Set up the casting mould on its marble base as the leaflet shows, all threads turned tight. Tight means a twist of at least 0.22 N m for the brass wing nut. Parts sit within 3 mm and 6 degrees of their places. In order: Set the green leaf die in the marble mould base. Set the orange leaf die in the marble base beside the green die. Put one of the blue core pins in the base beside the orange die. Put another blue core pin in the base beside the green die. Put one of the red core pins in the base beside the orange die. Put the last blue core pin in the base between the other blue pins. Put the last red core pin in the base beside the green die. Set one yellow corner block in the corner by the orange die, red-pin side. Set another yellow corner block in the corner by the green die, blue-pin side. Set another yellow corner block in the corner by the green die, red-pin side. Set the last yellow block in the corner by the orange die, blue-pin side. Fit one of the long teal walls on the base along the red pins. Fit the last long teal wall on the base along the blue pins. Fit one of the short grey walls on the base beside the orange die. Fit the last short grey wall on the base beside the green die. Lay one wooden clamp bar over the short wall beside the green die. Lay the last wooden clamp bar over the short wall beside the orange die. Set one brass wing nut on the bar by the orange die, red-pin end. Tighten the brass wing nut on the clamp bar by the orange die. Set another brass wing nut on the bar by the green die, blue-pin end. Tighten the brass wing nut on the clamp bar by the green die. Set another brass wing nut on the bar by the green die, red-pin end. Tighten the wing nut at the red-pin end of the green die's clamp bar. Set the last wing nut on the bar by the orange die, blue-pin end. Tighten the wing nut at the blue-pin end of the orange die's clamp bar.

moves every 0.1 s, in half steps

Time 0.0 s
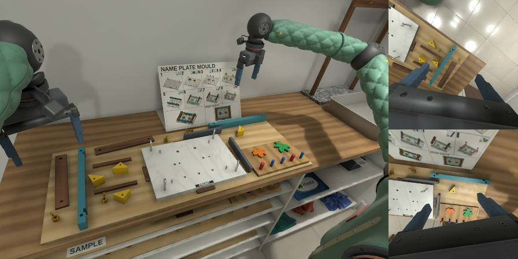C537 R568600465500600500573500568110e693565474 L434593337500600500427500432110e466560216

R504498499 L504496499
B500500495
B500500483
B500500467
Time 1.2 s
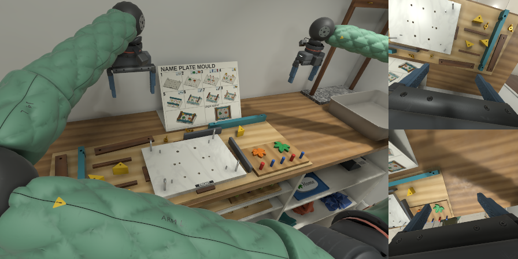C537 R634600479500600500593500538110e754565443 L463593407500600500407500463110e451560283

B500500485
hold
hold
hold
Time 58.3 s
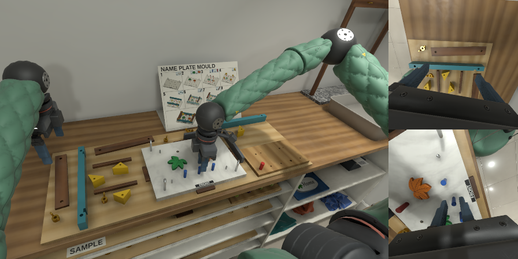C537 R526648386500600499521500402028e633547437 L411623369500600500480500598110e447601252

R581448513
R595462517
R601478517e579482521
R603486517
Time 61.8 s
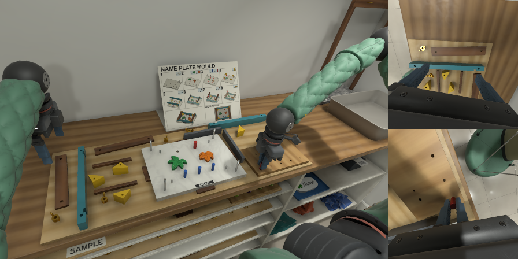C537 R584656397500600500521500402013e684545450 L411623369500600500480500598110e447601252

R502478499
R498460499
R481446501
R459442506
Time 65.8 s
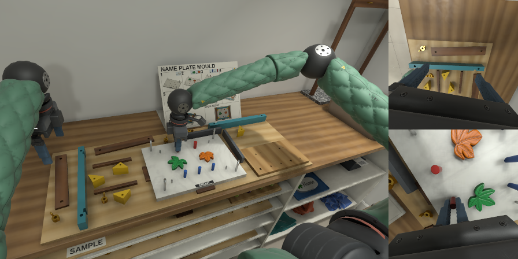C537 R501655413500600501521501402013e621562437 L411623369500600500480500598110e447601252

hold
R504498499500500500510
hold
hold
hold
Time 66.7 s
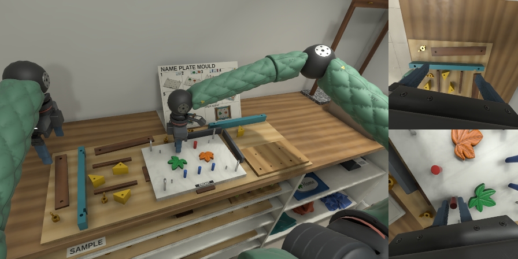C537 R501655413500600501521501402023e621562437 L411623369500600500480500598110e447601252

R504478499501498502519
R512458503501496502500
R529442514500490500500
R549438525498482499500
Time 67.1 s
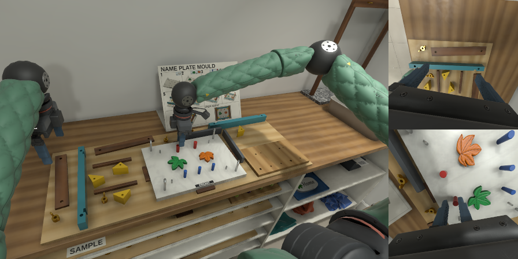C537 R505646415499600501527501404023e625559438 L411623369500600501480499598110e447601252

R569444537500472500500
R581462544500466500500e566494532
R587476546499464498500
R590484549499462498500
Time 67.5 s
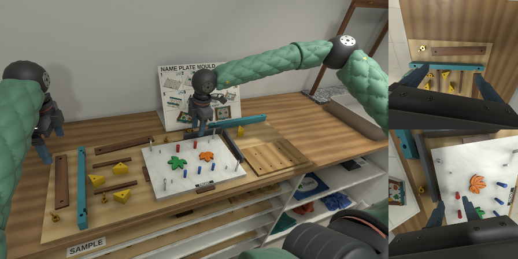C537 R522639425500600501550501413042e643555445 L411623369500600501480499598110e447601252

R591494547500462500500
R592498549500462500500
R590502549501462498500e577520529
R592504549501462498500e576520524
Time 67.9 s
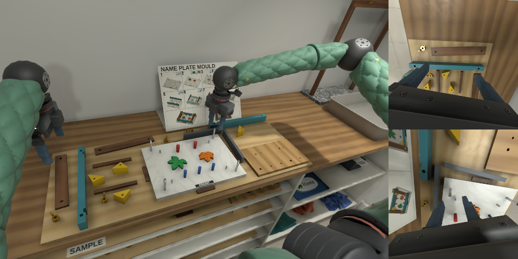C537 R542639436499600501573501431042e663558453 L411623369500600500480500598110e447601252

R592506549498462499500e581524524
R590506549498464499500
R590508549501464498500
R589514546501464498500
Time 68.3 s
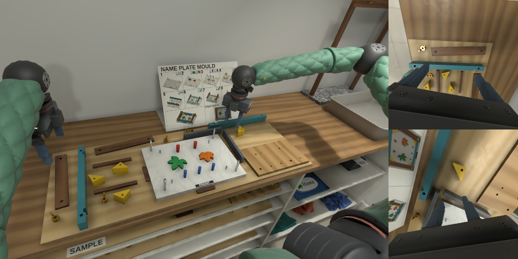C537 R561642447500600500589500454042e683562457 L411623369500600501480499598110e447601252

R581520544500466500500
R571524537500470500500e553532510
R549528525500480500500e531524506
R524526512500490500500
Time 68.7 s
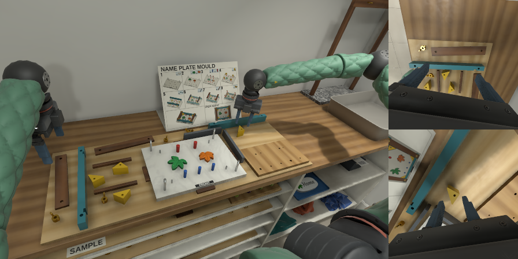C537 R574648454499600500596501472042e698568459 L411623369500600501480499598110e447601252

R509514505
R504502499
hold
hold
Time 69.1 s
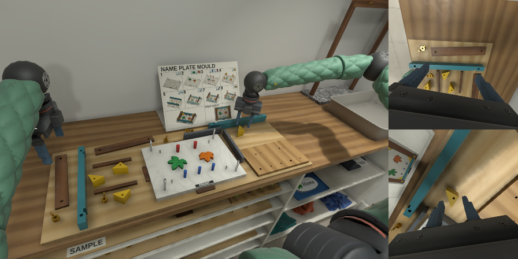C537 R574649454500600500596500472042e699569460 L411623369500600500480500598110e447601252

hold
hold
hold
R502518499
R503536497501500498500
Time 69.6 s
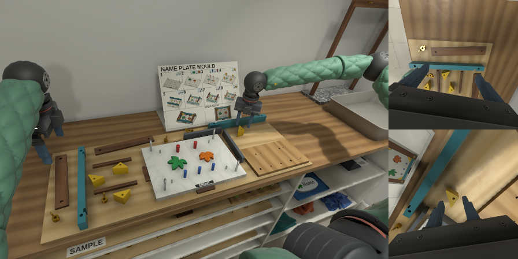C537 R574649454500600500596500472042e699570460 L411623369500600500480500598110e447601252

R503542497
R502536499
R502522499
hold
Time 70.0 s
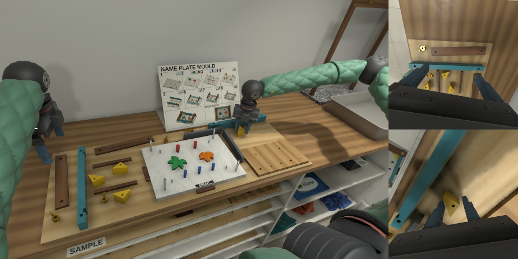C537 R574659454501600500596499472042e697574461 L411623369500600500480500598110e447601252

hold
R502496499500500500460
R502496499500500500460
R502498501499500502460
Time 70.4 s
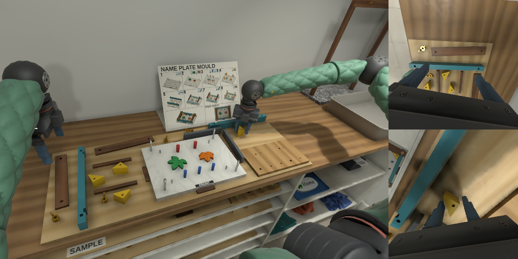C537 R574659454501600500596499472033e697574461 L411623369500600501480499598110e447601252

R502498501499500502467
hold
R502498499
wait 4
R499482496500496500500
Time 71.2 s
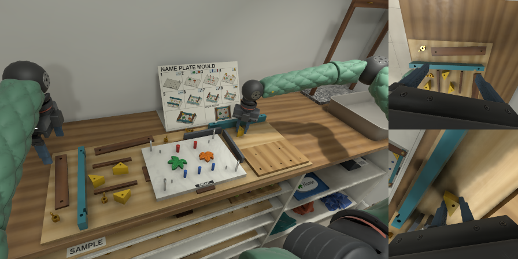C537 R574659454500600500596500472028e698574461 L411623369500600500480500598110e447601252

R490464491500488500500
R472448482500470500500e464480497
R456442470500452500500
R440440461500436500500
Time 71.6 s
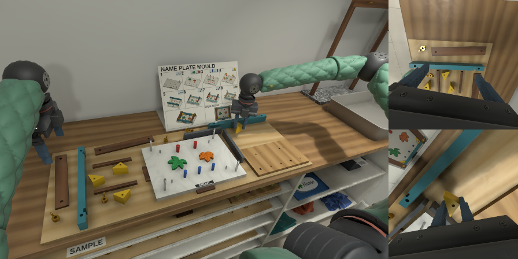C537 R568649450500600500600500494028e692569460 L411623369500600500480500598110e447601252

R433446457500428500500
R429450454500424500500e417496494
R427452454500422500500
R426456451500422500500
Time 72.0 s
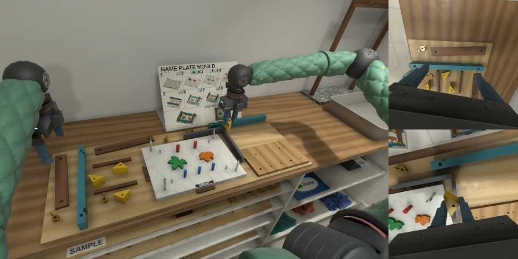C537 R553638441501600500588499548028e677568459 L411623369500600500480500598110e447601252

R426466451500422500500
R431490455499424502500e413524491
R442520462499434502500e423534494
R460546473499454502500e438544498
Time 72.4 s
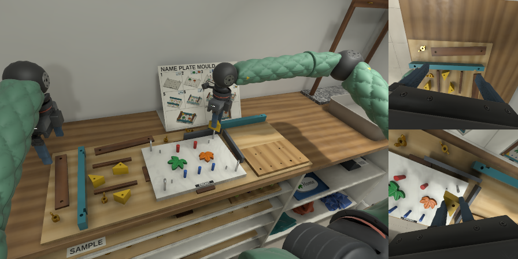C537 R538637431501600500550500586028e661571457 L411623369500600500480500598110e447601252

R477562484500474500500e456546501
R491554494500488500500e473536501
R499536498e481528501
R502514499
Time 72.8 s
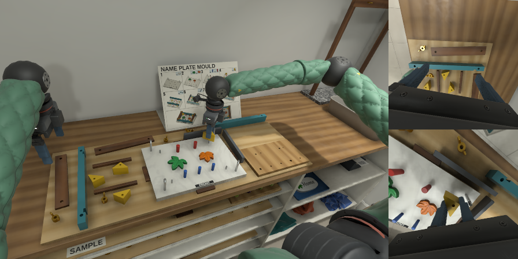C537 R534648430501600500539500592028e657577458 L411623369500600500480500598110e447601252

hold
R502498499
hold
hold
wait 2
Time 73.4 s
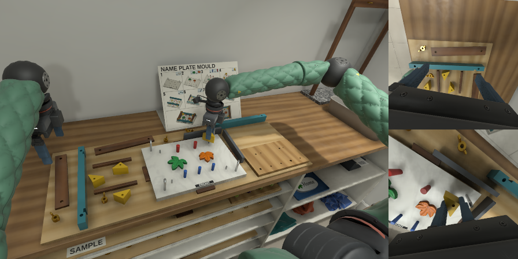C537 R534649429501600500539500592028e656578458 L411623369500600500480500598110e447601252

hold
hold
R502496499
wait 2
R502498499
R505502497501500502500
R505506497
R504506499
